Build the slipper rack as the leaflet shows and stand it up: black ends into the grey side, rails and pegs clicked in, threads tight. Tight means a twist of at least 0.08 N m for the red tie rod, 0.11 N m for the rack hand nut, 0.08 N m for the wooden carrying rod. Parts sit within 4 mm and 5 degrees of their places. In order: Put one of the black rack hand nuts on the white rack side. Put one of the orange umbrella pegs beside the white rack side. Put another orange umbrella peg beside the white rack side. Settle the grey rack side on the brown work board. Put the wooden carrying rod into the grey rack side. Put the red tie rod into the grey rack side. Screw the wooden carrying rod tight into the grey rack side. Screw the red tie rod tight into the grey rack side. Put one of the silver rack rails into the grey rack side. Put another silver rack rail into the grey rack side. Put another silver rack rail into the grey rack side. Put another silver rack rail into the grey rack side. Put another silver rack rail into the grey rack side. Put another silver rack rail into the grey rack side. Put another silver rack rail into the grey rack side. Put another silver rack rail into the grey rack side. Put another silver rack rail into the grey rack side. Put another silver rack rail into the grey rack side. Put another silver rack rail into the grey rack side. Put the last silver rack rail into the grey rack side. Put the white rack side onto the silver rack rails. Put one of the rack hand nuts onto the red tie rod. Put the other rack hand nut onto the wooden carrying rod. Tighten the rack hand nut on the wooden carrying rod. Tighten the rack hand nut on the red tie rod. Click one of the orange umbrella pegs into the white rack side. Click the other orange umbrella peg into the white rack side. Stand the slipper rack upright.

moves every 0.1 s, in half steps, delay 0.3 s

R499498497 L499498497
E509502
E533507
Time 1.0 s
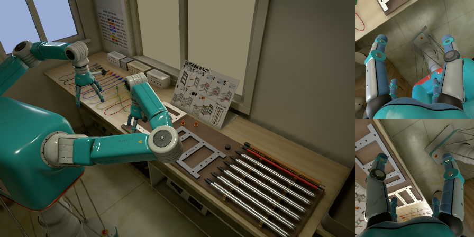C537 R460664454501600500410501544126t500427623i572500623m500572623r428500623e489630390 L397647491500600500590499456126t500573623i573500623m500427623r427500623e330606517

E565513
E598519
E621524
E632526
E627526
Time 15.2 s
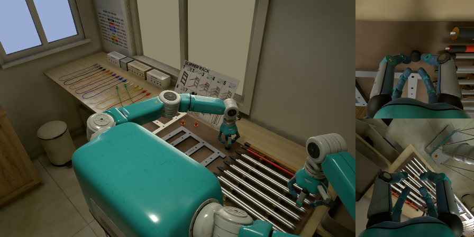C537 R591664363501600500428501569033t500474622i521500621m500521621r479500621e600631294 L559717486504600502600496500026t500523621i517500619m500483619r483500619e487649474

Rt500496502i509500503m500509503r491500503
hold
hold
hold
hold
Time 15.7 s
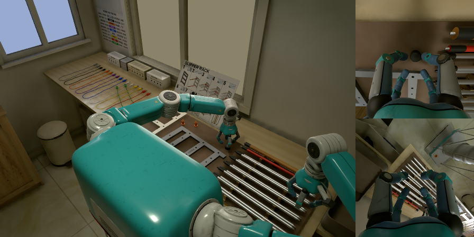C537 R591664363501600500428500569039t500473623i526500623m500526623r474500623e600631294 L559717486505600502600495500042t500528623i528500623m500472623r472500623e487649474

hold
hold
hold
hold
hold
R498496497 L499494498
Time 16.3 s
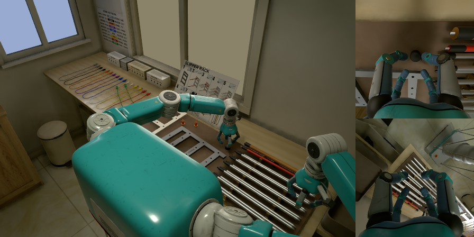C537 R591664363501600500428500569040t500473623i527500623m500527623r473500623e600631294 L559717486505600502600495500042t500528623i528500623m500472623r472500623e487649474

hold
hold
R497496499
hold
L499498498
L499506498
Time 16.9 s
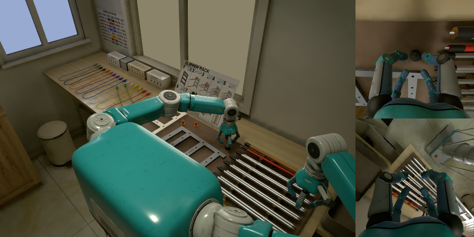C537 R591664363501600500428500569040t500473623i527500623m500527623r473500623e599630294 L559717486505600502600495500042t500528623i528500623m500472623r472500623e486649474

L502516499
L503526501
L503530501
L500528500
L500518500t500495499i497500500m500503500r503500500
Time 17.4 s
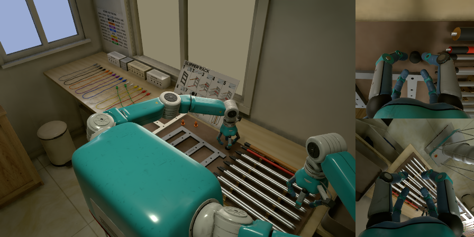C537 R591664363501600500428501569040t500473623i527500623m500527623r473500623e600630294 L560720486505600502600495500042t500528623i528500623m500472623r472500623e487650473

L499508498t500487499i489500500m500511500r511500500
Lt500488500i489500500
Lt500493500i489500500m500511500r511500500
Lt500498499i495500498m500505498r505500498
Lt500494496i490500495m500511494r509500495
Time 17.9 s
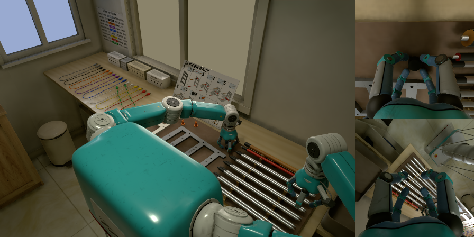C537 R591664363501600500428500569040t500473623i527500623m500527623r473500623e600630294 L560725486505600502600495500030t500520623i523500623m500477623r477500623e489654470

Lt500489494i485500491m500516491r514500492
Lt500490495r513500493
L500494500t500494497i491500496m500509496r507500497
L499476498
L496454498
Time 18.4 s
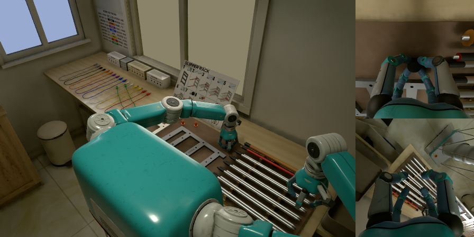C537 R591664363501600500428500569040t500473623i527500623m500527623r473500623e600630294 L560725486505600502600495500021t500516622i518500622m500482622r483500622e489654470

L486440504
L472438509
L448450520
L425464531
L402482541m500511496
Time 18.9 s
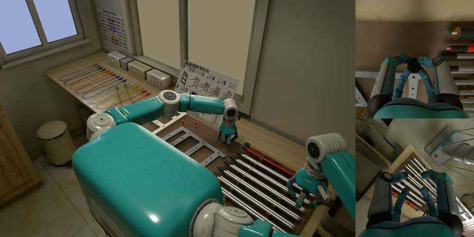C537 R591664363501600500428500569040t500473623i527500623m500527623r473500623e600630294 L558716487505600503600495500021t500516622i518500622m500481622r483500622e486649474

L390494547t500493497i489500495m500512495r509500496
L382498550t500492496i487500494m500514493r511500495
L384498549t500491496m500515493
L385498548t500495497i491501496m500510495r507501497
L386498550t500495498m500509496
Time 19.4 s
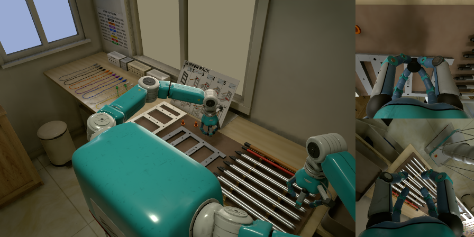C537 R591664363501600500428500569040t500473623i527500623m500527623r473500623e600630294 L534710498505600503600495500021t500516622i518500622m500481622r483500622e464641492

L385498551r507501497
L382500550498500501500i492501496r507501497
L386498550e402482498
L386496550e410476491
L385498551
